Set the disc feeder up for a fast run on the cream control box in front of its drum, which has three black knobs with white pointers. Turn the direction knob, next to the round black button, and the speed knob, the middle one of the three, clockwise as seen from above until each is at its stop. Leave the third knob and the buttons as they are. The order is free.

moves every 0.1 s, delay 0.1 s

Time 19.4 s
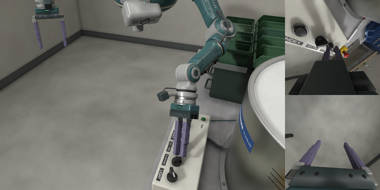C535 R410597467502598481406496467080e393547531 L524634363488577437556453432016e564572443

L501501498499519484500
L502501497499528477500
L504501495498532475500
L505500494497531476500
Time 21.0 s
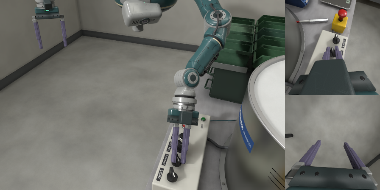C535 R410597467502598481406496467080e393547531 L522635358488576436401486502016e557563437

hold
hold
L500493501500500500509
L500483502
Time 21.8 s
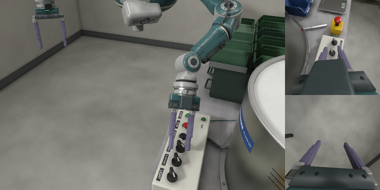C535 R410596467502598481406496467080e393546531 L523618361488576436401490506043e567553436

L504466518501500500537
L503478514
L501489508
hold
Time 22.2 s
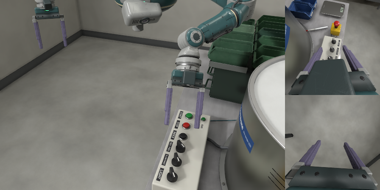C535 R410597467502598481406496467080e393546531 L524608367488576436401490507079e574548438

hold
hold
hold
hold
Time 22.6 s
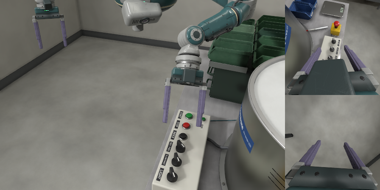C535 R410597467502598481406496467080e393546531 L524608367488576436401490506080e574548438

hold
hold
hold
hold
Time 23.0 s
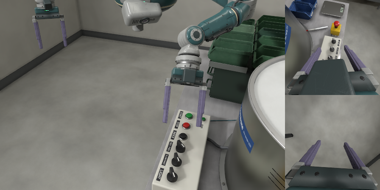C535 R410597467502598481406496467080e393546531 L524608367488576436401490506080e574548438

done
